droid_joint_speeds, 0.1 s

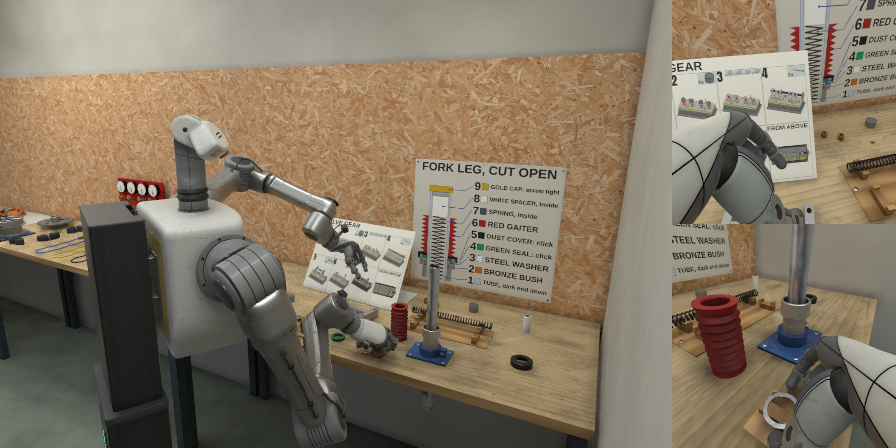R joints 20 5 -54 102 -25 -92 113, 572 21 15, 37 36 -86, 69 -72 0, 33, tips 14 17 124, 16 84 125, 6 47 80, -11 44 71. L joints 84 71 -92 110 -135 53 -55, 663 240 173, 29 -41 -87, -82 -58 1, 31, tips 13 -18 134, 17 -83 135, 6 -47 80, -11 -44 71. Torso joints 693. Base. Camera -209 -1008 741, 51 82 -26, 85 -53 0

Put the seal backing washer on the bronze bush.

[0.00, 0.00, 0.00, 0.00, 0.00, 0.00, 0.00, 0.74, 0.010, 0.030, 0.000, 0.010, -0.030, 0.000, 0.000, 0.000, 0.000, 0.000, 0.000, 0.000, 0.00, 0.00, 0.00, 0.00, 0.00, 0.00, 0.00, 0.70, 0.000, 0.000, 0.000, 0.000, 0.000, 0.000, 0.000, 0.000, 0.000, 0.000, 0.000, 0.000, 0.000, 0.000, 0.000, 0.00]
